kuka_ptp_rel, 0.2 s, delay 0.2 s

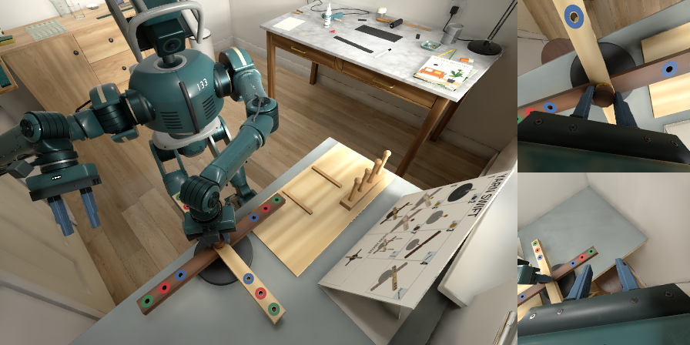R joints 108 77 -73 129 -104 93 59, 434 -332 254, 68 -12 -72, -18 -98 -1, 43. L joints 97 -11 -89 46 -84 95 -143, 527 -90 100, 0 0 -100, 35 94 0, 36. Torso joints 248. Base. Camera 849 -111 716, -58 27 -77, 48 88 -5

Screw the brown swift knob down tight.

L: PTP_REL {A1 0.01, A2 -0.03, A3 -0.02, A4 -0.03, A5 0.00, A6 0.00, A7 0.19}
L: GRIP(50.6)
